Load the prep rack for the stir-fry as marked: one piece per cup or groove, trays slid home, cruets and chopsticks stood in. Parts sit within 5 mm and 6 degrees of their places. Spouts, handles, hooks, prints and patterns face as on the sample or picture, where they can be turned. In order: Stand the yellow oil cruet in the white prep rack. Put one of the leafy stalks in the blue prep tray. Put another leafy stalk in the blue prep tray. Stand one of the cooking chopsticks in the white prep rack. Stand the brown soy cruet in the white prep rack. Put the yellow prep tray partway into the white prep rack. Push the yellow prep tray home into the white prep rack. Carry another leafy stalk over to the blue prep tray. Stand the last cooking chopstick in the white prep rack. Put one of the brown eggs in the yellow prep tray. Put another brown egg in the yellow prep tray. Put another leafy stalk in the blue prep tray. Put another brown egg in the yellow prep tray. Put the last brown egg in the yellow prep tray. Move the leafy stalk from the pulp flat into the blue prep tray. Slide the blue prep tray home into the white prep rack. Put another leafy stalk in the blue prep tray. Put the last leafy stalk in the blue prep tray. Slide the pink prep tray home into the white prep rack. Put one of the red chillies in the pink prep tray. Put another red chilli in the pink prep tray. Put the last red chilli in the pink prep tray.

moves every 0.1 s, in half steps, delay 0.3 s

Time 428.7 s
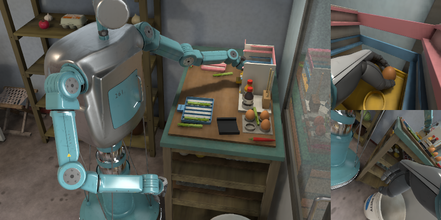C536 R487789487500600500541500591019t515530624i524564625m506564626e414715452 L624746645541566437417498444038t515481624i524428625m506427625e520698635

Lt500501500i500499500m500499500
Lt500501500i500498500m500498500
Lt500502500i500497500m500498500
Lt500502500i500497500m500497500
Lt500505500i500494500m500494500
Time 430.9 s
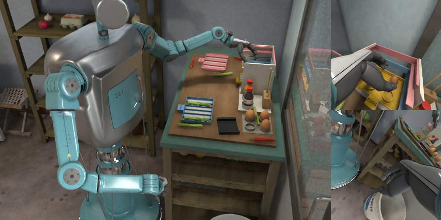C536 R487789487500600500541500591019t515530624i524564625m506564626e414715452 L605712652542566438418499443057t515489625i524417625m507417625e497701652

L498496385507496506500
L504510385509494506500
L510520387509494506500
L516530388510492509500
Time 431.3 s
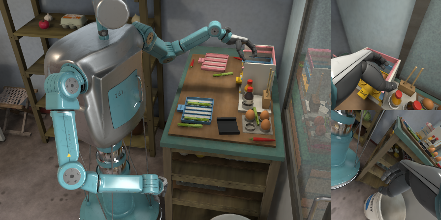C536 R487789487500600500541500591019t515530624i524564625m506564626e414715452 L599702633542569441419499441057t515489625i524417625m507417625e495703652

L519540391512490509500
L524548397513490512500
L528558404517488515500
L533570416520484518500
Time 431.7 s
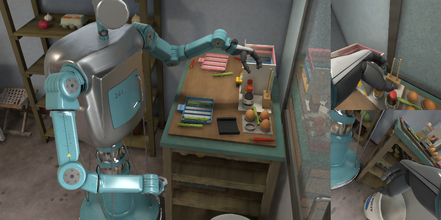C536 R487788487500600500541500591019t515530624i524564625m506564626e414715452 L601706608541575448422499437057t515489625i524417625m507417625e503705644

L534582426521484520500
L531590440520484520500
L525590455518484517500
L515576475513490514500
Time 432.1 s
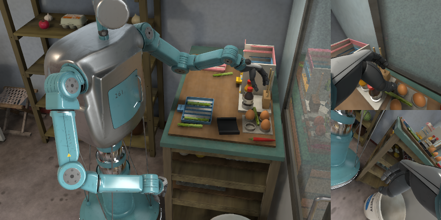C536 R487789487500600500541500591019t515530624i524564625m506564626e414715452 L607719588537585463430499429057t515489625i524417625m507417625e516707627

L507554489506494508500
L503528497
L500508500
hold
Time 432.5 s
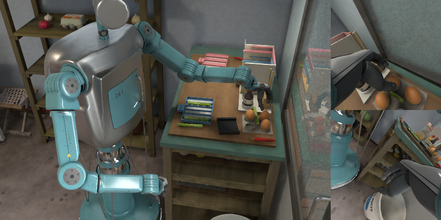C536 R487789487500600500541500591019t515530624i524564625m506564626e414715452 L612738579528593478437500422057t515489625i524417625m507417625e522706609

hold
hold
L500514500
L500530500
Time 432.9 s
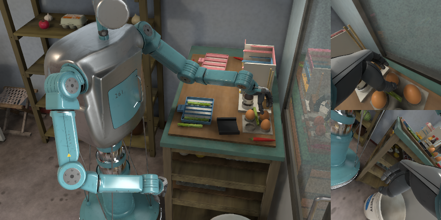C536 R487789487500600500541500591019t515530624i524564625m506564626e414715452 L613741578527594479439500421057t515489625i524417625m507417625e522706607

L498536499
L498534501
L499528502
L499524502t500497500i500503500m500503500
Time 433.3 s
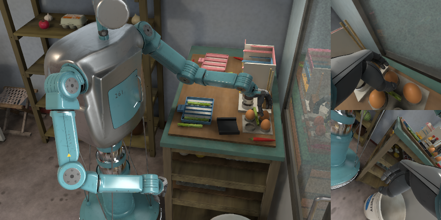C536 R487789487500600500541500591019t515530624i524564625m506564626e414715452 L613745578527594479439500421057t515489625i524417625m507417625e522707607

L500514500t500495500i500506500m500505500
L501504498t500495500m500505500
Lt500496500i500505500m500505500
Lt500496500i500505500m500505500
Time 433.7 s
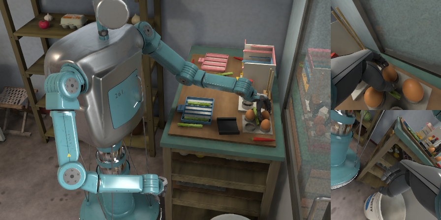C536 R487789487500600500541500591019t515530624i524564625m506564626e414715452 L612751579527594479439500421054t515488625i524418625m507419626e520708606

Lt500496500i500505500m500505500
Lt500496500i500504500m500505500
Lt500496500i500505500m500505500
Lt500499500i499500500m500501500
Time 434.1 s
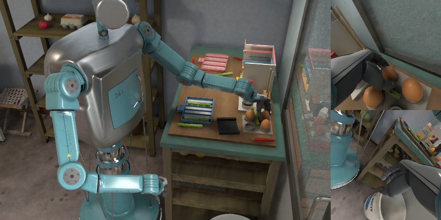C536 R487789487500600500541500591019t515530624i524564625m506564626e414715452 L613751578527594479439500421043t515483625i524425625m507425626e520708606

Lt500495499i499501500m500502499
Lt500492499i499502500m500502499
L500498500t500493499m500503499
L500480500t500493499i500504499m500505499e506492508
L497460503502502501500e508490515
